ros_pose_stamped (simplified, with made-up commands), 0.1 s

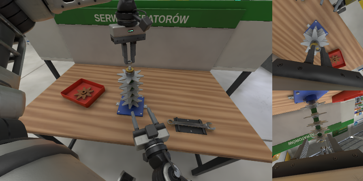R 333 125 156, 73 68 0, -68 73 0, 57. L 438 231 314, 0 0 -100, -79 61 0, 18. Base. Head 27 43. Camera 114 37 499, 65 33 -68, 45 -89 0
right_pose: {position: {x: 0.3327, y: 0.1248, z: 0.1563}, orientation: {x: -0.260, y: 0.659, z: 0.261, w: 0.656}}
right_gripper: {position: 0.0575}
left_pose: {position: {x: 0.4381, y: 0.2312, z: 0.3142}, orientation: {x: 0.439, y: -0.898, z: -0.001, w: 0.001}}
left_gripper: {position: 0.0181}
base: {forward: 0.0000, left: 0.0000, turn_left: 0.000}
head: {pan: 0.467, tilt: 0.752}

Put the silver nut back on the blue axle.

right_pose: {position: {x: 0.3327, y: 0.1248, z: 0.1564}, orientation: {x: -0.260, y: 0.658, z: 0.261, w: 0.657}}
left_pose: {position: {x: 0.4539, y: 0.2401, z: 0.3009}, orientation: {x: 0.478, y: -0.878, z: -0.001, w: 0.000}}
left_gripper: {position: 0.0129}
